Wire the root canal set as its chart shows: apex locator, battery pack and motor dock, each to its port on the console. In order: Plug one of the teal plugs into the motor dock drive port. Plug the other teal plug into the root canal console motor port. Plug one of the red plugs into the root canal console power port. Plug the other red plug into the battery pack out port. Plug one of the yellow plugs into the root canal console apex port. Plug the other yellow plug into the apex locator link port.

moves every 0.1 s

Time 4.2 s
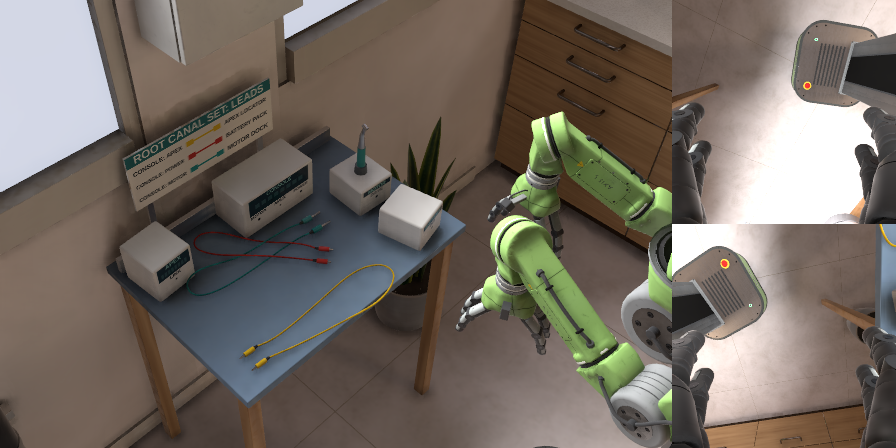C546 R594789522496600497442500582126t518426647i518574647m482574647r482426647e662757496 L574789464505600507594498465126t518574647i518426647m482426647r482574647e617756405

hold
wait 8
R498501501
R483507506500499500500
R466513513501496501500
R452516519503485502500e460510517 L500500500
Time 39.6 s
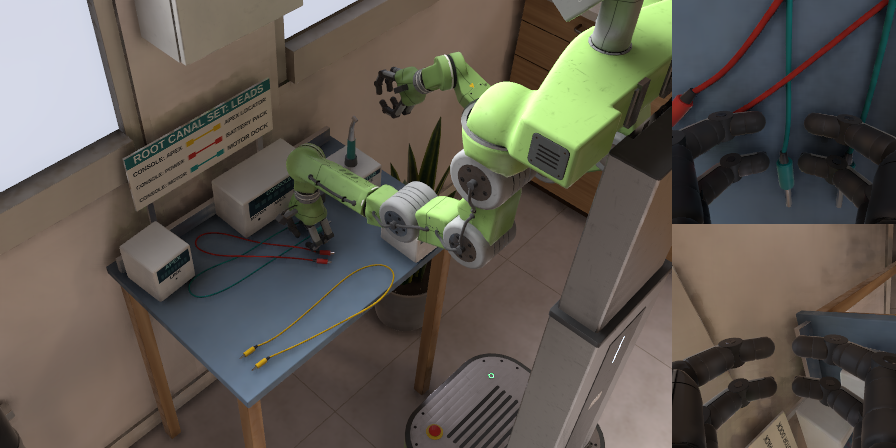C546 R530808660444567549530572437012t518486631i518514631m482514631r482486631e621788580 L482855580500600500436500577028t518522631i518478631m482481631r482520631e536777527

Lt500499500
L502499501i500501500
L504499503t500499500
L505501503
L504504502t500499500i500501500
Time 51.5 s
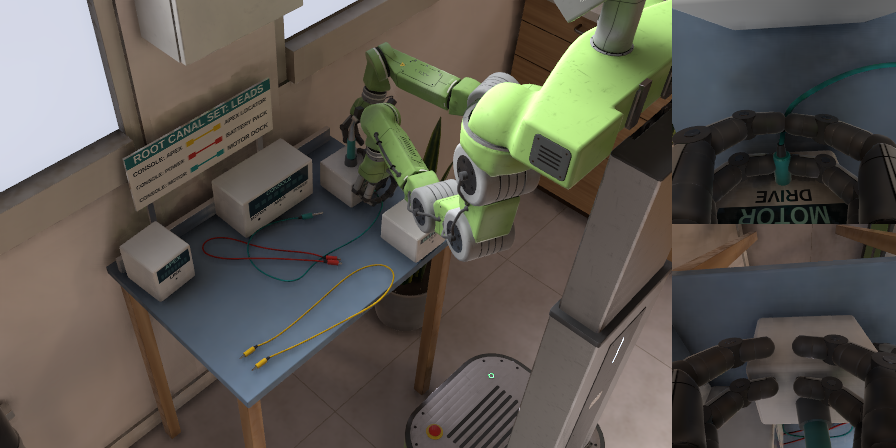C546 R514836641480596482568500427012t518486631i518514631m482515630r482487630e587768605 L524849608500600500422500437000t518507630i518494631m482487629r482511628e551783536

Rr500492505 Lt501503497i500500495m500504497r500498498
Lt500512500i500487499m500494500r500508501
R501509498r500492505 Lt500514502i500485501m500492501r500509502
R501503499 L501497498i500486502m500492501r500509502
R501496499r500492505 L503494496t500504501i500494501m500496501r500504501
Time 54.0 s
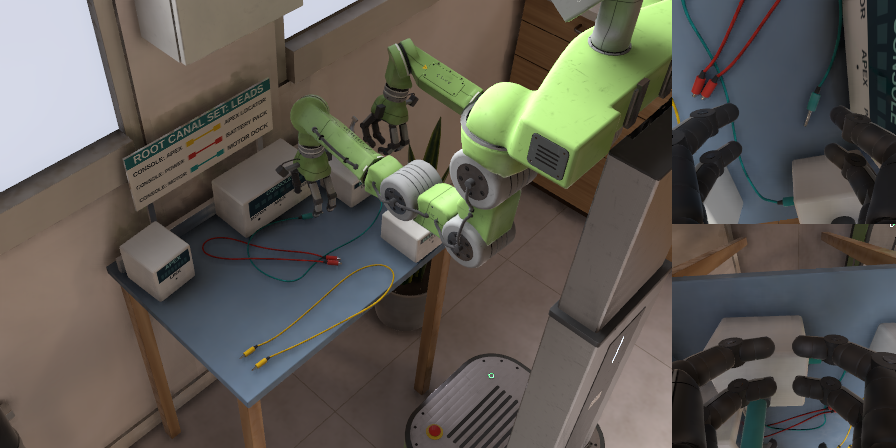C546 R527828633481597482568500427012t518486631i518514631m482514631r482486630e600773596 L485830588501600499453501588075t518546647i518454647m482454646r482545646e536767531

L499531500501511501500
L501526500501508501500
L502516499501505501500
hold
L501500499
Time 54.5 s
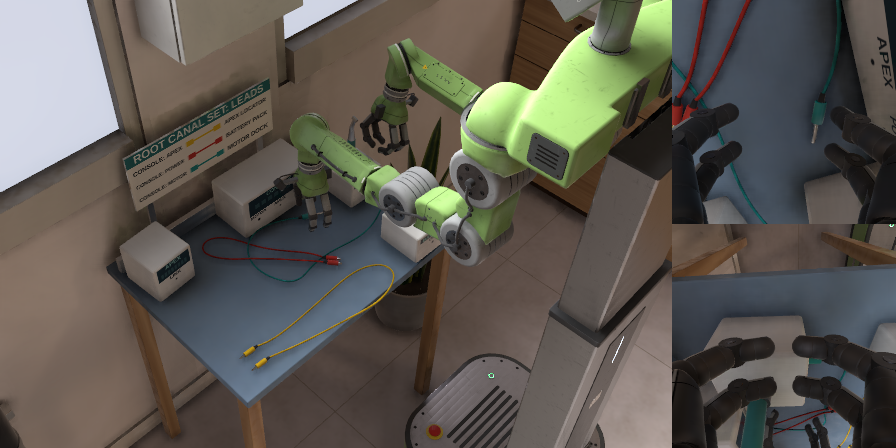C546 R527828633481597482568500427012t518486631i518514631m482514631r482486630e600773596 L485841588500600500465500594075t518546647i518454647m482454646r482545646e536771531

hold
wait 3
L502499499
hold
hold
hold
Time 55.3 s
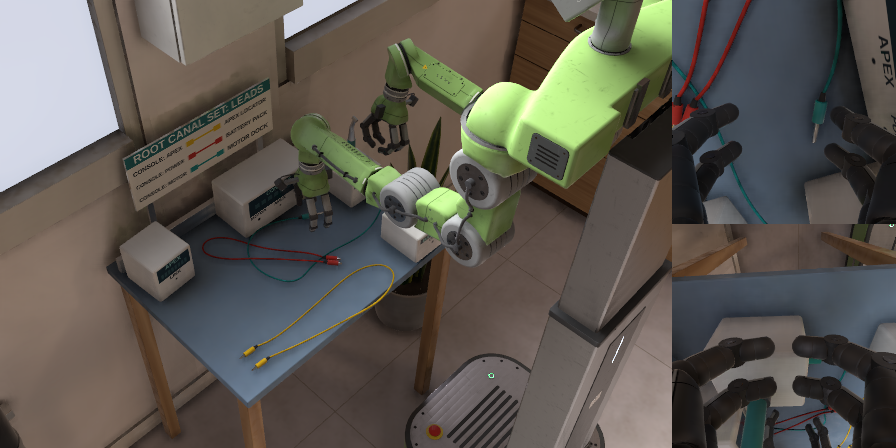C546 R527828633481597482568500427012t518486631i518514631m482514631r482486630e600773596 L485841588500600500464500593075t518546647i518454647m482454646r482545646e536771530

L497506504500504500500
L494514507500507500500
L495520506
L499521502500502500500
L501518500
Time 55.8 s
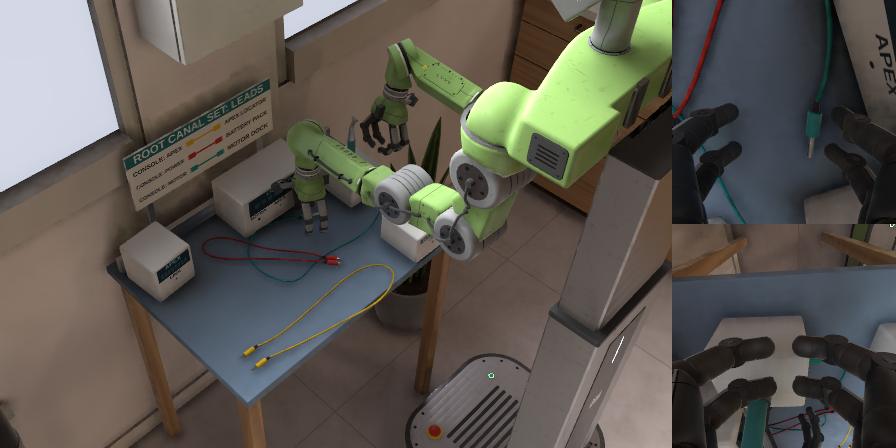C546 R527828633481597482568500427012t518486631i518514631m482514631r482486630e600773596 L483848590500600499471501596075t518546647i518454647m482454646r482545646e534773534

L502514498t500497499i500503499m500503499r500497498
L505507493t500495496i500505496m500505496r500495495
L508502488t500494494i500505494m500506493r500494493
L509499485i500504495m500504495r500497496
Re499501501 L510500484t500490499i500515498m500515498r500486498e509501488
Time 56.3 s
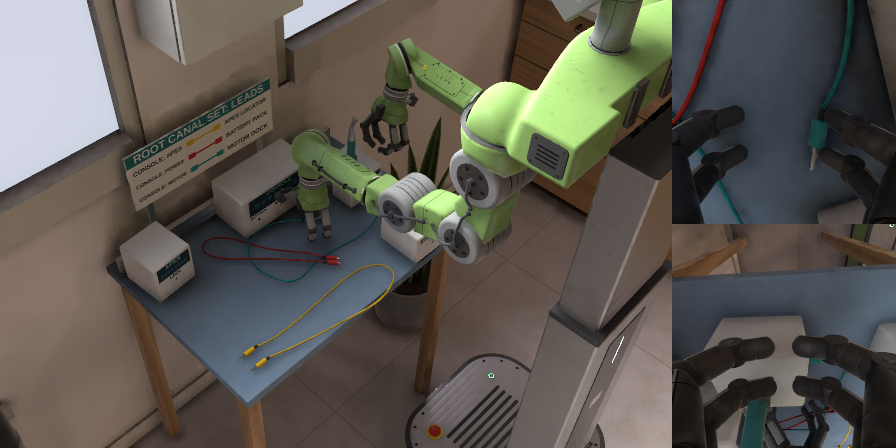C546 R527828633481597482568500427012t518486631i518514631m482514631r482486630e600773596 L485852587500600500471500596062t518539641i518461641m482461640r482539640e536776530

L510499485t500500499i500501497m500501498r500499498
L509499487t500498501i500504499m500504499r500495499
L505497492t500492498i500511496m500511496r500488496
Re499495500 L501493498t500486496i500519494m500519493r500481494e500500500
L500489501t500505498i500493500m500493500r500508500
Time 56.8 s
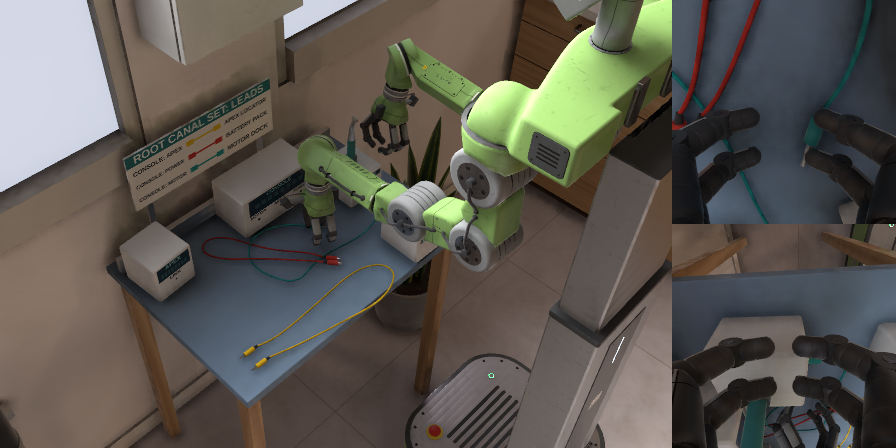C546 R527828633481597482568500427012t518486631i518514631m482514631r482486630e600773596 L488850582500600500471500596035t518528639i518477637m482477636r482523636e540776525

L499486501t500509498i500488498m500488498r500512498
L494488502t500504494i500493494m500493495r500507495
L488493504t500492493i500502495m500502496r500498496
L484495506500501500500t500494496i500505498m500506498r500495498
L484496506t500500497i500499498m500499498r500501498
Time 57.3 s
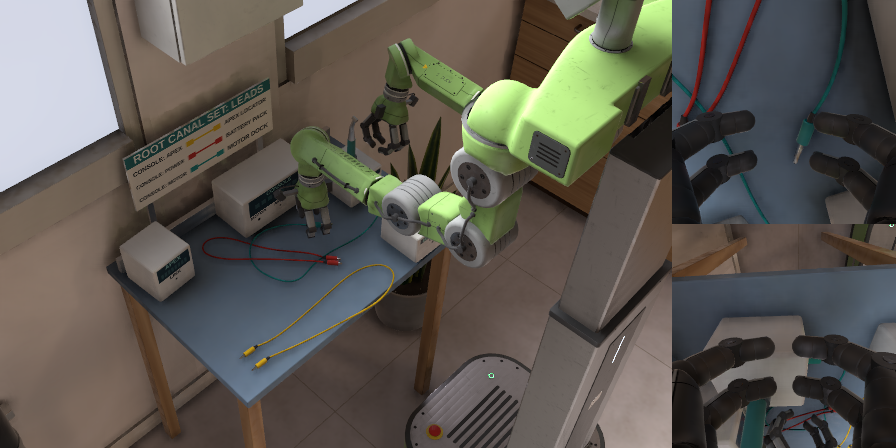C546 R528828633481597482568500427012t518486631i518514631m482514631r482486630e600773596 L484846584500600500471500596041t518528632i518471632m482471632r482529632e537773528

L486496505t500501498i500503498m500503498r500497498
L490496504t500500499
L495497502t500497500
Lt500493499i500506498m500506498r500494498
Lt500489496i500514494m500514494r500486494
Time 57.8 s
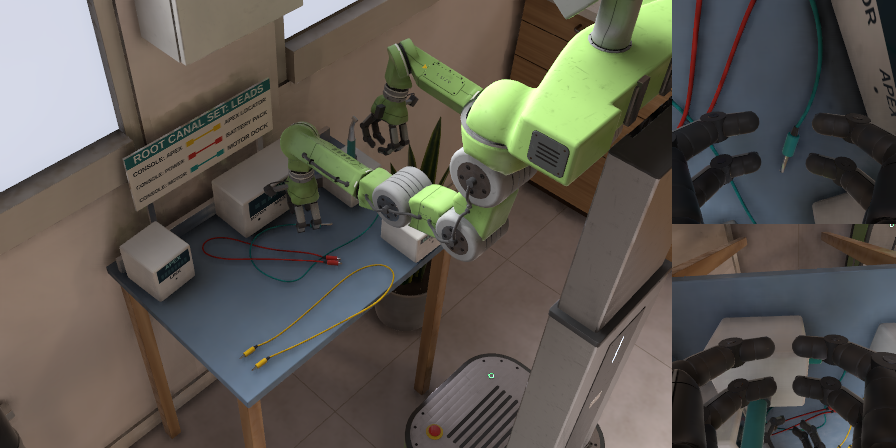C546 R527828633481597482568500427012t518486631i518514631m482514631r482486630e600773596 L479845586500600500472500596036t518527630i518475630m482475630r482525630e533772531

Lt500499500i500502500m500502500r500498500
L501501500500501500500t500502501i500499502m500499502r500501502
L503507504500505500500t500500502i500499503m500499503r500501503
L505515508500510500500t500496501
L505521509500511500500t500498500i500502500m500502500r500498500
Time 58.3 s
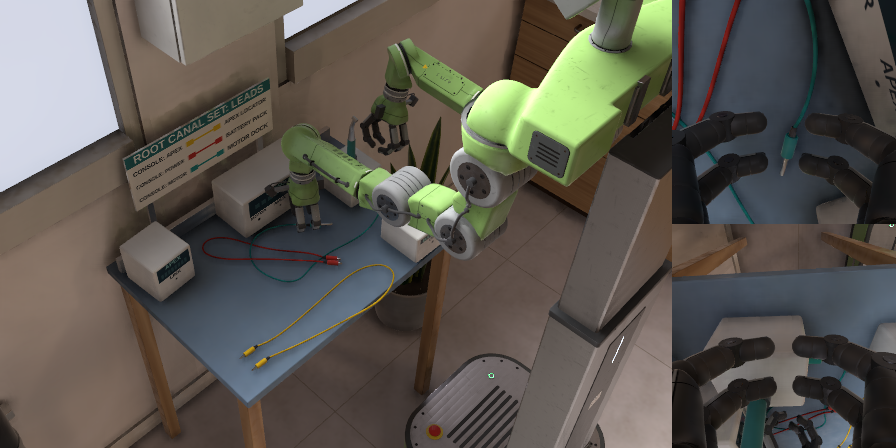C546 R527828633481597482568500427012t518486631i518514631m482514631r482486630e600773596 L480848587500600500478500598026t518522630i518480630m482480630r482520630e532772532

L503522507500508500500t500494498i500508497m500508497r500492497
L502519503501504501500t500498500i500502500m500502500r500498500
L501514500t500496499i500505498m500505498r500495498
L501507499t500501501i500496502m500496502r500504502
L501501499500500500500
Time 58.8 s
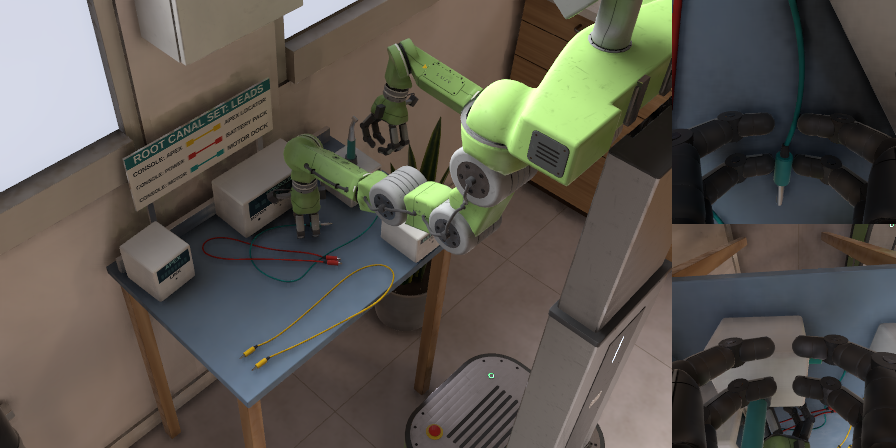C546 R527828633481597482568500427012t518486631i518514631m482514631r482486630e600773596 L480857590500600500486500599016t518517629i518485629m482485629r482515629e532774534

Li500496502
Lt500498501i500502501m500502501r500498501
Lt500495501i500504501m500504501r500496501
Lt500495500i500505500m500505500r500496500
Lt500496500i500505500m500505500r500495500
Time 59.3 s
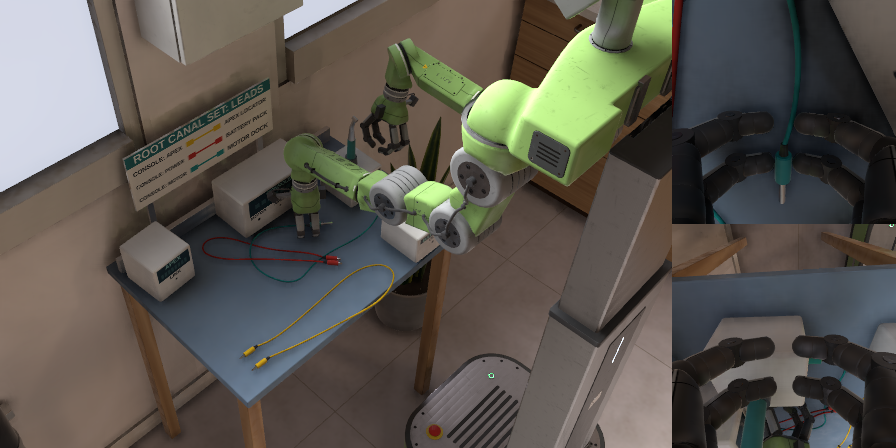C546 R528828633481597482568500427012t518486631i518514631m482514631r482486630e600773596 L480856590500600500486500599013t518514630i518485631m482485631r482515630e531774535

Lt500497500i500505500m500505500r500495500
Lt500497500i500505500m500499500r500501500
Lt500497500i500505500m500499500r500501500
Lt500496500i500505500
L501501499t500496500i500505500
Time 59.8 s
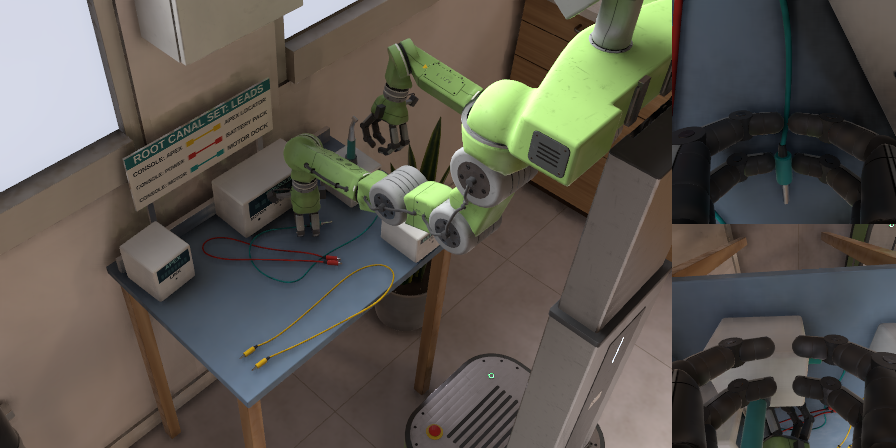C546 R528828633481597482568500427012t518486631i518514631m482514631r482486630e600773596 L480856590500600500486500599001t518509630i518492630m482486630r482514630e531774535

Lt500496500i500505500
Lt500496500i500505500
Lt500501500i500503500
Lt500494495i500510493m500510495r500490495
Lt500488490i500519485m500519488r500481488
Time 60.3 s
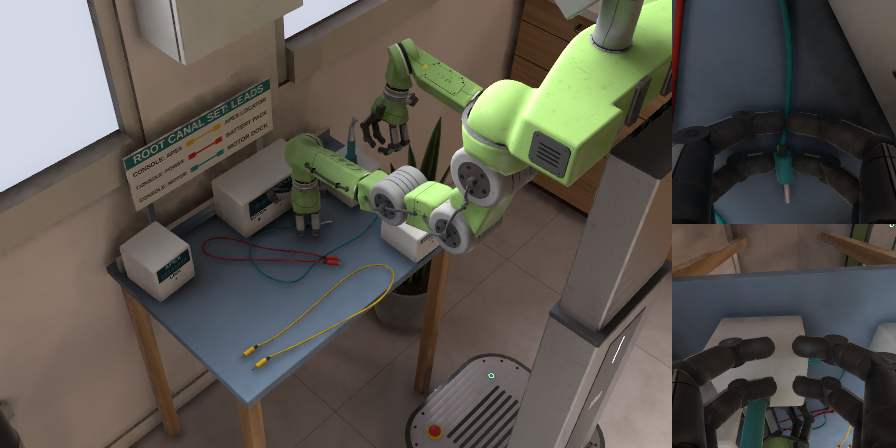C546 R528828633481597482568500427012t518486631i518514631m482514631r482486630e600773596 L480856590500600500486500599000t518509631i518494631m482487630r482513630e532774535

Lt500483487i500525479m500525482r500475482
Lm500524484r500477484
Li500524481m500523485
hold
hold
L501496499
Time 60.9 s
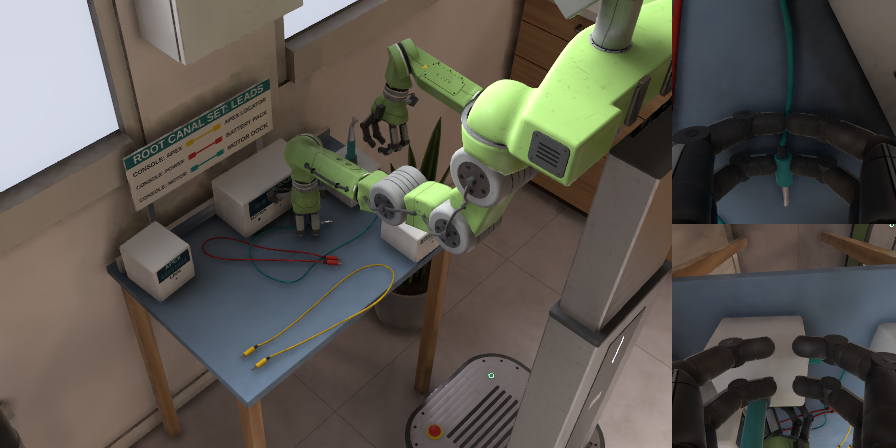C546 R527828633481597482568500427012t518486631i518514631m482514631r482486630e600773596 L480857590500600500486500599000t518508630i518494630m482488629r482512629e531774535

L501490499
L501482499
L501477499
L501473499
L501472499
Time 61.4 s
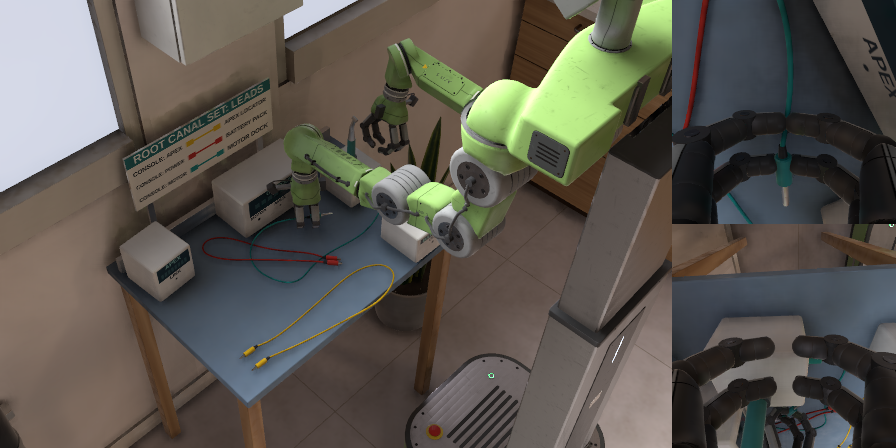C546 R527828633481597482568500427012t518486631i518514631m482514631r482486630e600773596 L481848589500600500486500599000t518508630i518494630m482488629r482512629e533772533

L500481500
hold
hold
L501499499
hold
